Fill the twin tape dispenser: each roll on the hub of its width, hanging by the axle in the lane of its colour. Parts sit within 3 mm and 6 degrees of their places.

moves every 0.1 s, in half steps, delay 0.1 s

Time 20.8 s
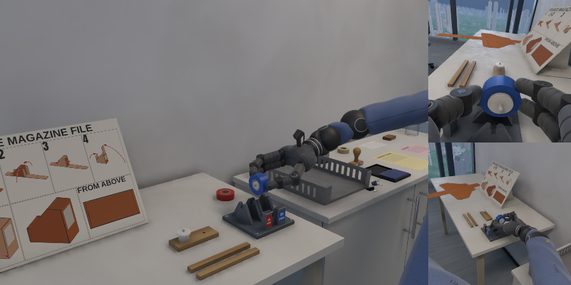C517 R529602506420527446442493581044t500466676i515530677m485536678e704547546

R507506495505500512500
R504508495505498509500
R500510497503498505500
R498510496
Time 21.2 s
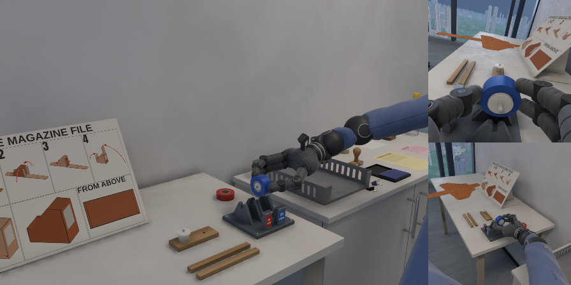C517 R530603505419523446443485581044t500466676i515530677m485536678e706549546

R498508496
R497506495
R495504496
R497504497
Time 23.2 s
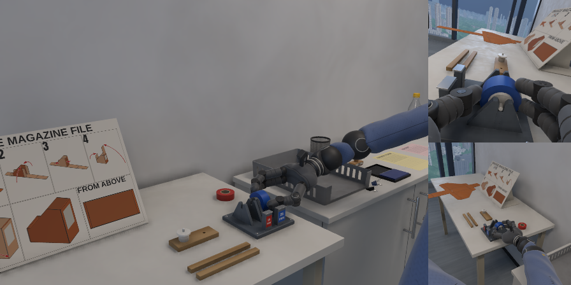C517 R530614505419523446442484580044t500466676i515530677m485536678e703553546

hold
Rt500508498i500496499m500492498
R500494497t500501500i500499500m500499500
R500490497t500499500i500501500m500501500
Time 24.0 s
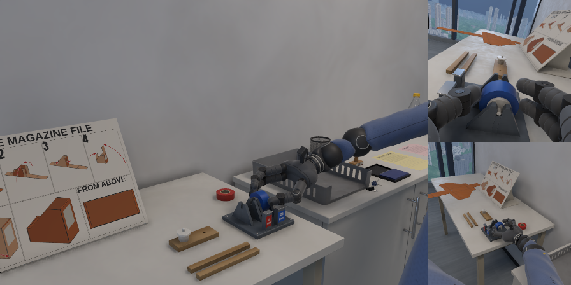C517 R530611505419523446443484580050t500463676i515533677m485539678e704552546

R482440487513496490500m500501500
R462448474520492483500i500503500m500499500e451452524
R447460464526490478500e422442534
R438472459528488476500e399438541
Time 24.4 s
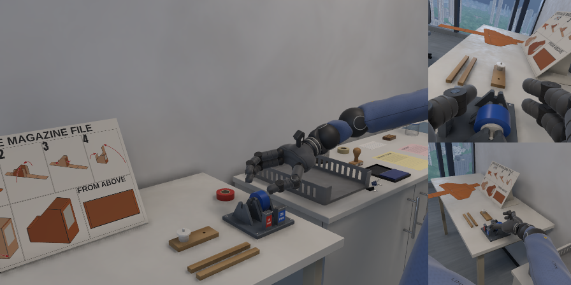C517 R527602504421530447440482578061t500458676i515540677m485542678e700545548

R438480456529488475500i500501501e384436533
R438484456529488475500e375430531
R438490456529488475500e367426525
R436492455530488476500e357422516
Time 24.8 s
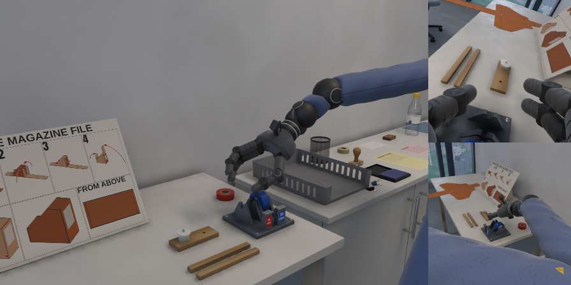C517 R515597496432552448431479569062t500457676i515542678m485542678e677531556

R435494454532490474500e349418507
R435492454532490474500e342426496
R436496455529490475500e343454489
R439498455529490475500e342480483
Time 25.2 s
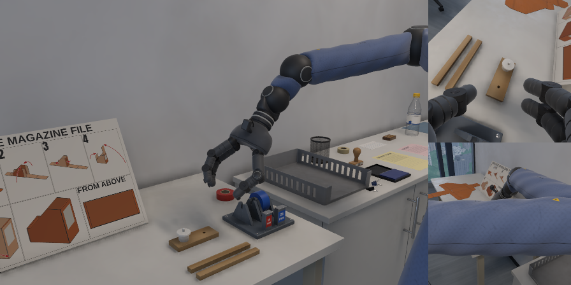C517 R500597486449575458421479557062t500457676i515542678m485542678e645515557

R439500455529490475500e339488475
R439506455529490477500e342474462
R440510456528490479500
R448518459528488476500
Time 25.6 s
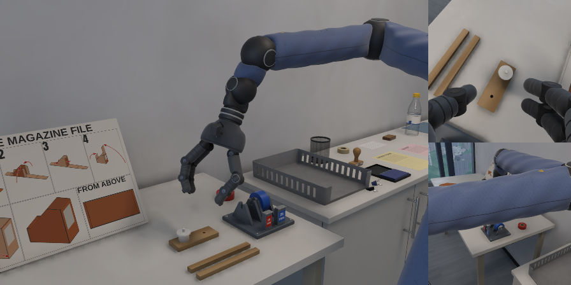C517 R488598478466590471413483547062t500457676i515542678m485542678e612510552

R453526463529488475500
R462530471530490476500
R475532480529490477500e382456420
R489524488525490479500e409446425
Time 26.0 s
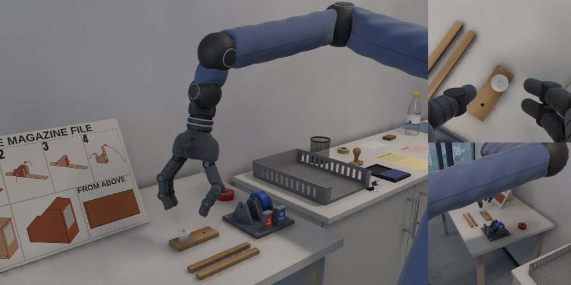C517 R479602472482597485408489538062t500457676i515542678m485542678e581500537

R495516493520492485500e432440431
R498508496512496492500e460458454
R500502497
R500500497501500498500
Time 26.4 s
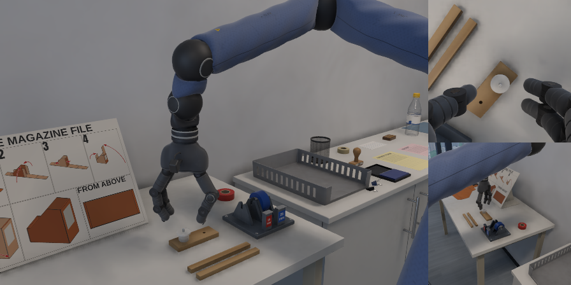C517 R477607470496600500405496531062t500457676i515542678m485542678e567489524

R500498500
Rt500501500i500498500m500498500
R500508497t500510500i500490500m500490500
R500522497t500503500i500498500m500498500
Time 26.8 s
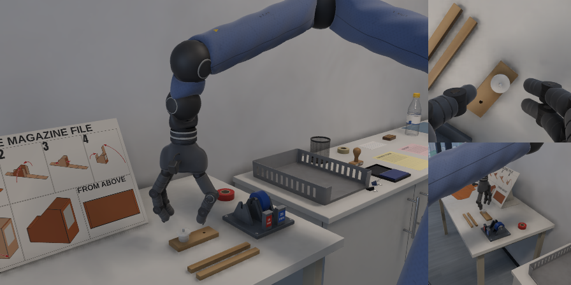C517 R476608470497600501405497530061t500457676i515541678m485541678e567488523

R500536497i500498500m500499500
R500544497t500505500i500495500m500495500
R500538497t500507499i500494499m500494499
R500524497502500501500t500501500i500498500m500499500
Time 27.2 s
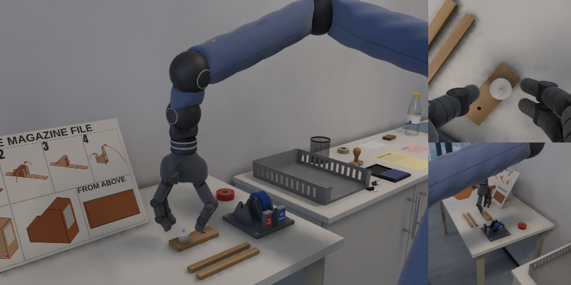C517 R476615470497600501405497530051t500462676i515536678m485536678e565493524

R500510497t500501500i500498500m500499500e497506500
Rt500506499i500494499m500495499e498500499
Rt500500501i500499500m500499500
Rt500505499i500495499m500495499
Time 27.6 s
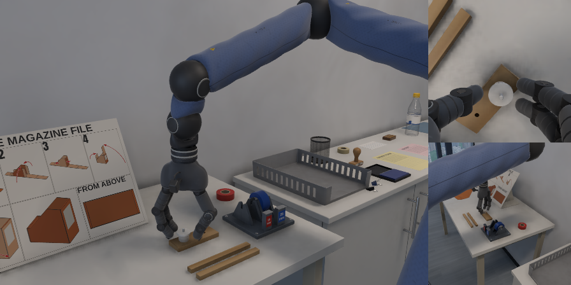C517 R476618470497600501405496530041t500468676i515531678m485532678e564495524

Rt500500501i500499501m500499501
Rt500509500i500491500m500491500
R501500496t500511500i500489500m500489500
Rt500501500i500499500m500499500
Rt500504499i500497499m500497499
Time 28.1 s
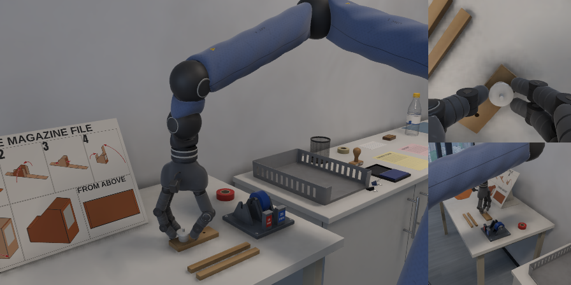C517 R476618470497600501405496530029t500474676i515525678m485526678e564495524

Rt500509496i500493497m500493497
R500498497t500513495i500490497m500490497
R500488497i500491497
R500476497t500512496i500490497m500490497
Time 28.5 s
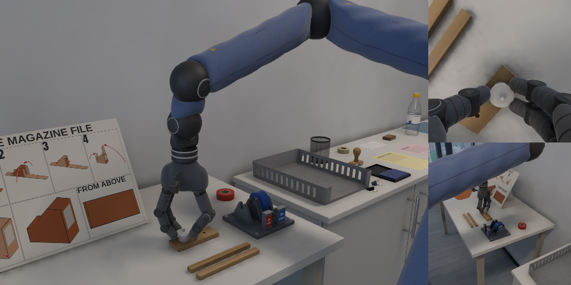C517 R477618470497600501405496530023t500477676i515522678m485524677e564495524

R503454505
R507432516e527460505
R517426542e544456513
R526438566e558464524
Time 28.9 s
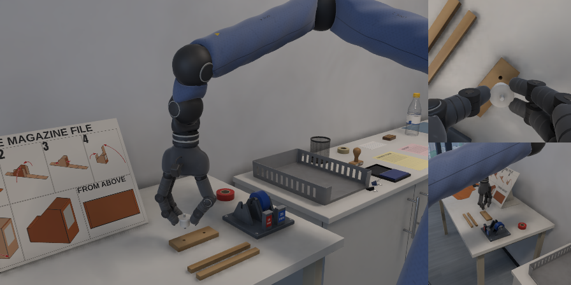C517 R478608473496600501405496530023t500477676i515522678m485523677e567490524

R533458585e566480534
R537474593e567490538
R538486599e566496536
R538492599e564500535
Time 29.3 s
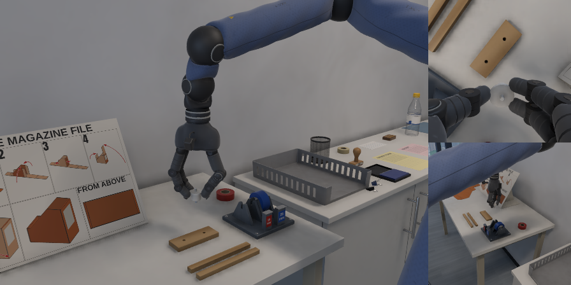C517 R485600491496600501405496530023t500477676i515522678m485523677e581484531

R539498597e561504533
R539498597e558506530
R540498596e558506527
R539500597e556508526
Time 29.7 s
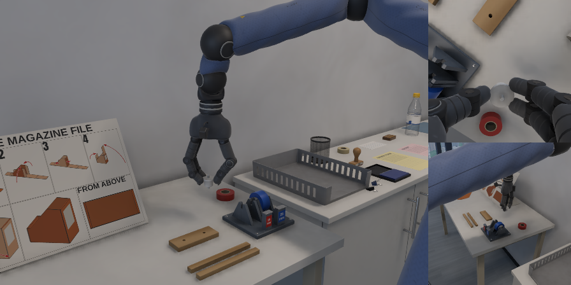C517 R492600509496600501405496530023t500477676i515522678m485523677e595484538

R539508597e552512525
R539518594e546516523
R532532581
R522544558
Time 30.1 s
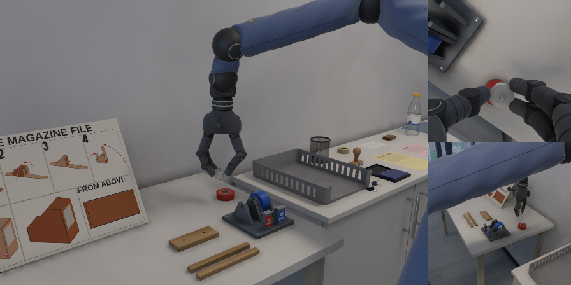C517 R501602531497600501405497530023t500477676i515522678m485523677e607485543

R513544531
R507534511
R501518498
hold
